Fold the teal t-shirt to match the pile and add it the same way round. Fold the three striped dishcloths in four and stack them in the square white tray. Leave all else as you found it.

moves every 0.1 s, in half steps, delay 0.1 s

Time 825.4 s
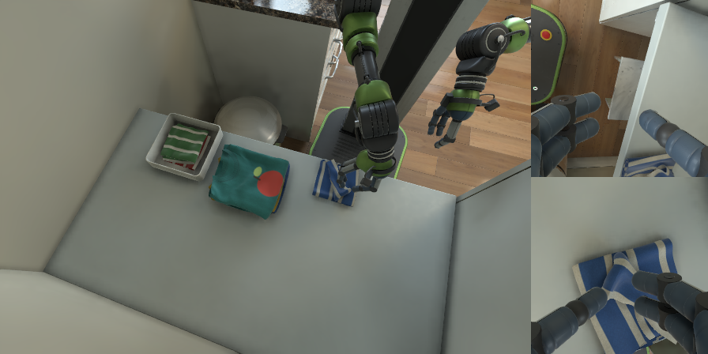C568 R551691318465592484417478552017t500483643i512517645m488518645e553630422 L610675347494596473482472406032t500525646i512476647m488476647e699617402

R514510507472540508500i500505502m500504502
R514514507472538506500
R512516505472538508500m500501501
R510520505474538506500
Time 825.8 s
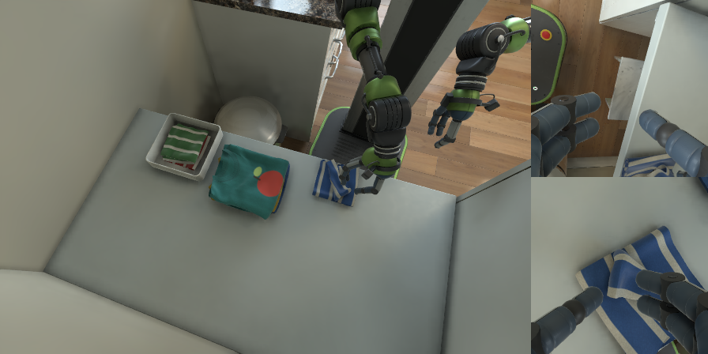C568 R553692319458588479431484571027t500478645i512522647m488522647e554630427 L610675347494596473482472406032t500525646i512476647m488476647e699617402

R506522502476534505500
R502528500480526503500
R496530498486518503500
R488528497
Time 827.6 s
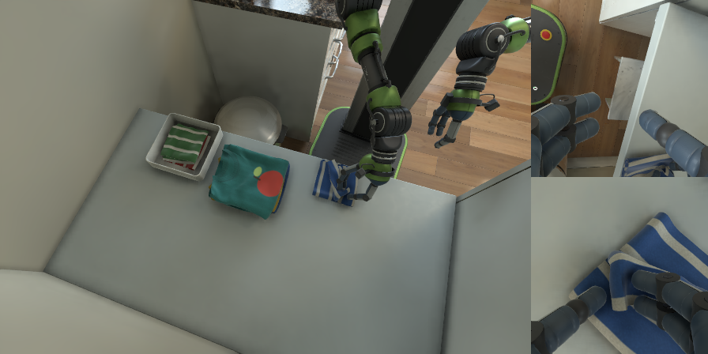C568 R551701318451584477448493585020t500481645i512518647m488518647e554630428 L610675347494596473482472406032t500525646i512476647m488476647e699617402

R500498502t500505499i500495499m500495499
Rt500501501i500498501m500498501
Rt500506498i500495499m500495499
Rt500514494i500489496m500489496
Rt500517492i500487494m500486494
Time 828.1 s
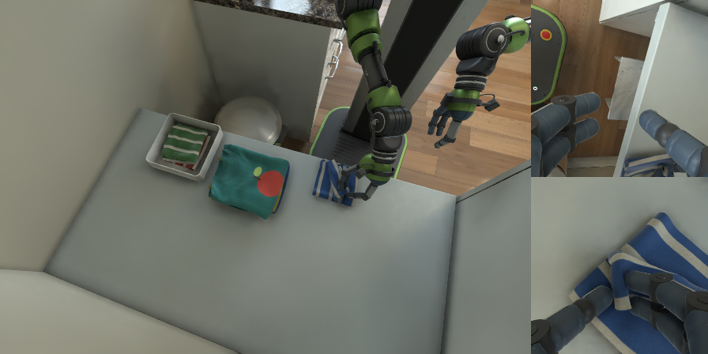C568 R551701318451584477448493585008t500487644i512512646m488513646e554630428 L610675347494596473482472406032t500525646i512476647m488476647e699617402

Ri500489495
R500498502i500492497m500491497
Rt500512494i500489496m500489495
Rt500518490i500485493m500484493
Rt500519489i500484492m500483492
Rt500519489i500484492
hold
Rt500519489
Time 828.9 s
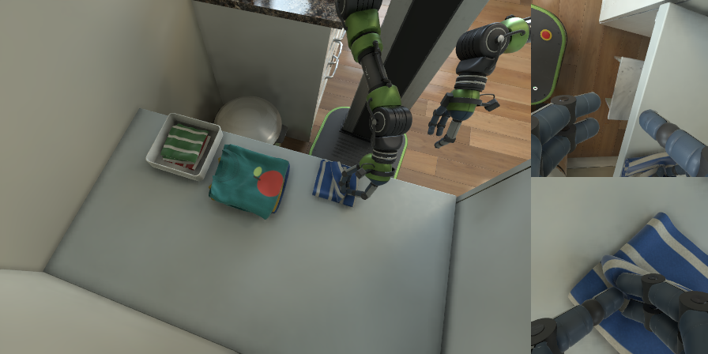C568 R551701318451584477448493585000t500495641i512506644m488507644e554630428 L610675347494596473482472406032t500525646i512476647m488476647e699617402

Ri500484492
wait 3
R498496502500498498500
R496490500500498494500
R492484500501496486500
R490476499505496480500
R486472499506494474500
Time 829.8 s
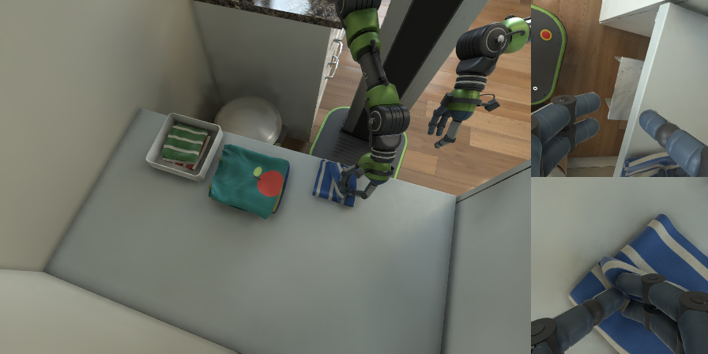C568 R551700318454586476446494584000t500495641i512506644m488507644e554630428 L610675347494596473482472406032t500525646i512476647m488476647e699617402

R484470499506492470500
R480470499508490467500
R476472499508488465500
R474474500510486465500
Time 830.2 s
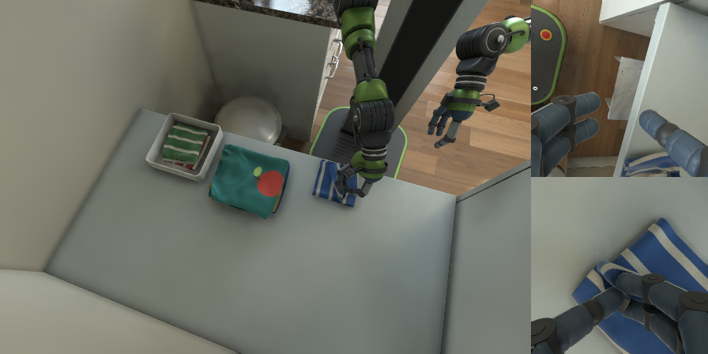C568 R549696317469593479443500582000t500495641i512506644m488507644e553631429 L610675347494596473482472406032t500525646i512476647m488476647e699617402

R474478500510486467500
R472482500510486467500
R472486500510486467500
R470490500510486467500
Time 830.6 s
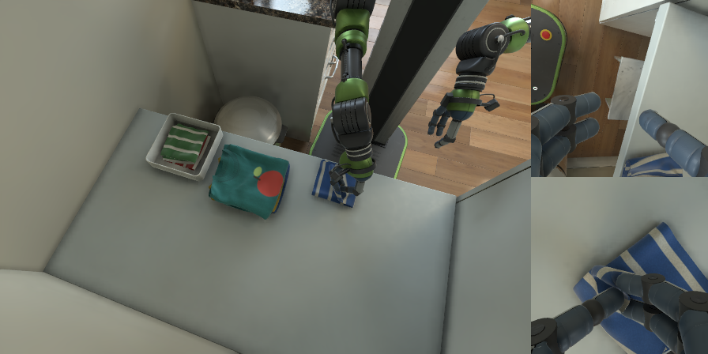C568 R545693317488598482437506578000t500495641i512506644m488507644e552630427 L610675347494596473482472406032t500525646i512476647m488476647e699617402

R470494500510484467500
R470498500510482469500
R470500500510482469500
R470502500510482469500
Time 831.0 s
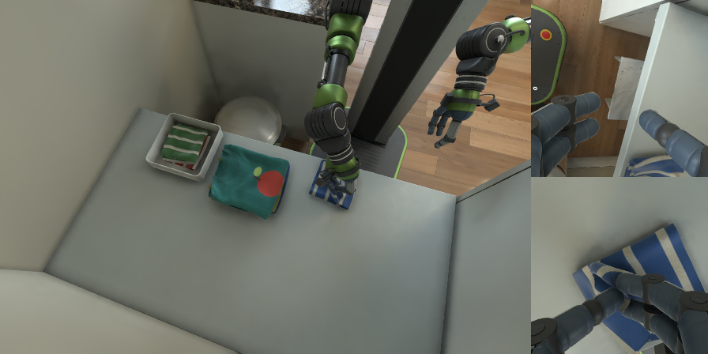C568 R541692317506599487432513573000t500495641i512506644m488507644e549629421 L610675347494596473482472406032t500525646i512476647m488476647e699617402

R470504500510482469500
R470506500510480469500
R470508502508480469500
R470512502508480471500
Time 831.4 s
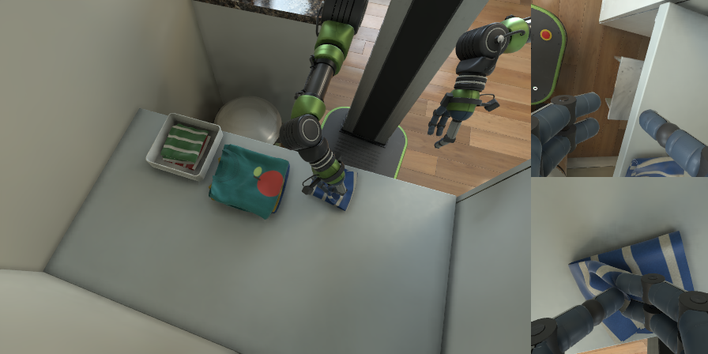C568 R537693317523597494428521566000t500495641i512506644m488507644e543627412 L610675347494596473482472406032t500525646i512476647m488476647e699617402

R472516502508480471500
R474520500506480474500
R476522499507482476500
R482518501505486482500
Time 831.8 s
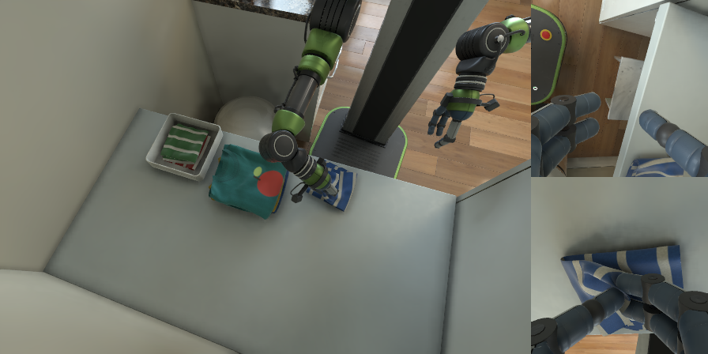C568 R533696317538593501425530560000t500495641i512506644m488507644e536622401 L610675347494596473482472406032t500525646i512476647m488476647e699617402

R488512503503490486500
hold
hold
hold
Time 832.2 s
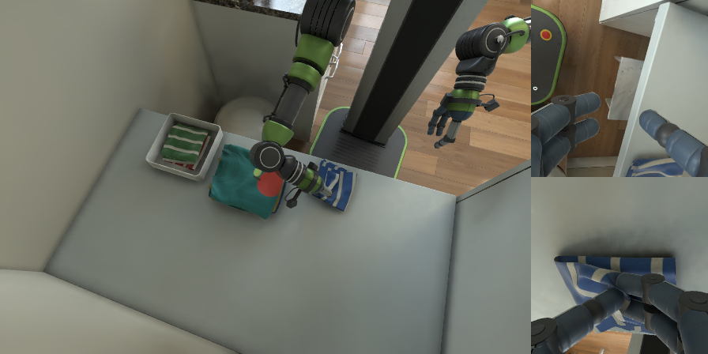C568 R531698317545589505425534556000t500495641i512506644m488507644e530617393 L610675347494596473482472406032t500525646i512476647m488476647e699617402

hold
hold
R498498502498494502500
R498496504494490502500
R496494506488482505500
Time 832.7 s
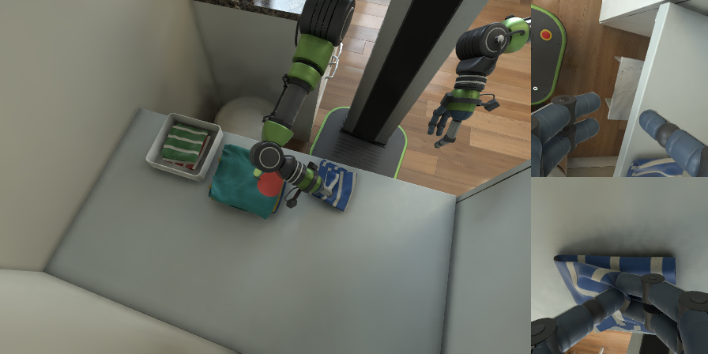C568 R531698317545589505424534556000t500495641i512506644m488507644e529617393 L610675347494596473482472406032t500525646i512476647m488476647e699617402

R496494508482476507500
R494494508478472507500i500484492
R494494508477468509500
R494496508477468509500
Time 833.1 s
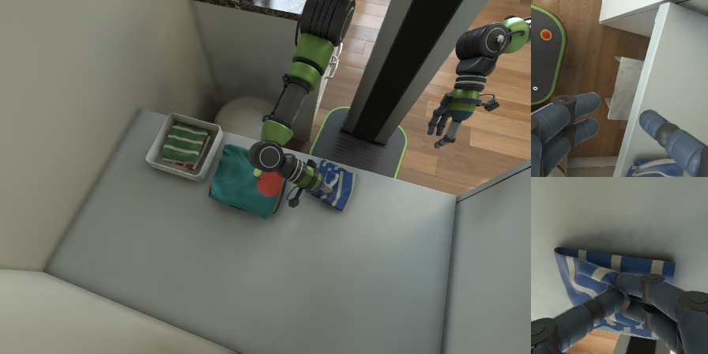C568 R530697318541591503418536544000t500495641i512506644m488507644e530617393 L610675347494596473482472406032t500525646i512476647m488476647e699617402

R494496506477468509500m500483492
R494498506478468505500t500519489
R492500506478468503500
R490502505478466501500i500484492
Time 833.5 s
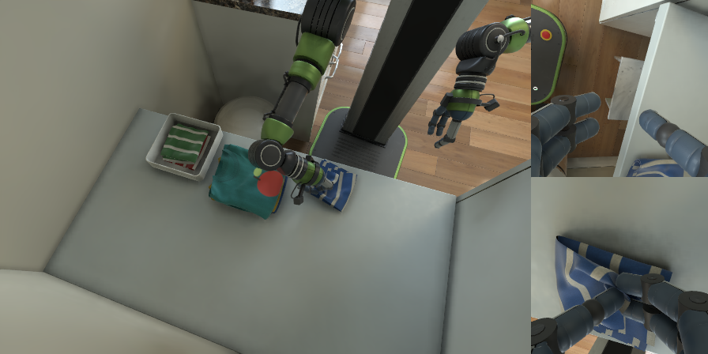C568 R529697319537593498410536525000t500495641i512506644m488507644e530618394 L610675347494596473482472406032t500525646i512476647m488476647e699617402

R490504507476466501500
R490506505476466501500
R492506504478468501500
R492506502482472501500
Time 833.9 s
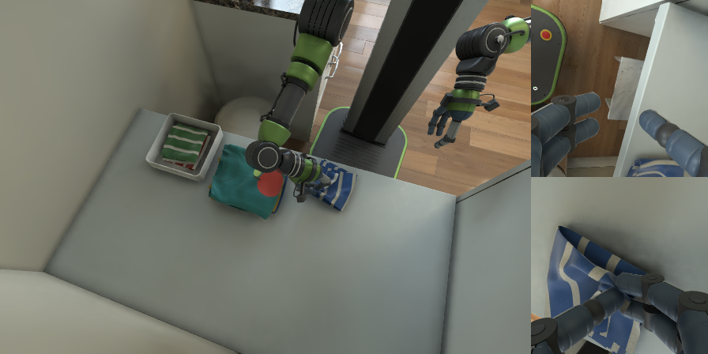C568 R528698319537593493407537504000t500495641i512506644m488507644e528616392 L610675347494596473482472406032t500525646i512476647m488476647e699617402

R494506504486480501500
R496502502490488501500
hold
hold
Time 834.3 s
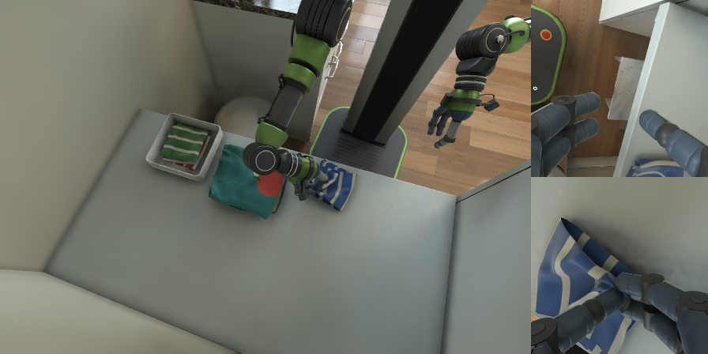C568 R526699319537592490407536489000t500495641i512506644m488507644e527614390 L610675347494596473482472406032t500525646i512476647m488476647e699617402

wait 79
R502498502
R504500502t500512494i500490495m500489495
R508500504t500498501i500502500m500501500
R508502504t500489504i500509502m500508502
